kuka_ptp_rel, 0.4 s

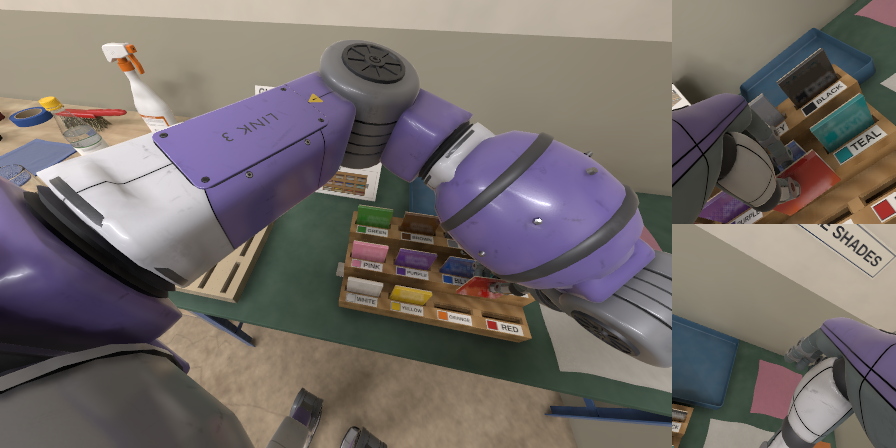R joints 131 51 -57 88 -102 109 -149, 502 -288 541, 0 0 -100, 100 0 0, 96, tips 15 -12 123, 21 106 124, 4 106 125, -13 107 122. L joints 114 -7 -104 100 58 -98 124, 413 -136 170, 2 1 -100, -97 -25 -2, 3, tips 15 -36 124, 22 -54 125, 4 -53 125, -12 -53 121. Torso joints 464. Base. Head 28 52. Camera 137 35 545, 54 29 -79, 47 -88 0

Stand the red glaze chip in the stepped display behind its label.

R: PTP_REL {A1 0.35, A2 -0.18, A3 0.04, A4 -0.20, A5 -0.03, A6 0.19, A7 -0.04}
L: PTP_REL {A1 -11.43, A2 -7.90, A3 4.97, A4 -15.78, A5 -11.38, A6 0.31, A7 -12.35}
L: GRIP(0.0)
L: SET_middle({middle_x -0.1, middle_y 1.4, middle_z -0.2})
L: SET_ring({ring_x -0.3, ring_y -1.0, ring_z 0.9})
SET_torso({t1 -1.3})
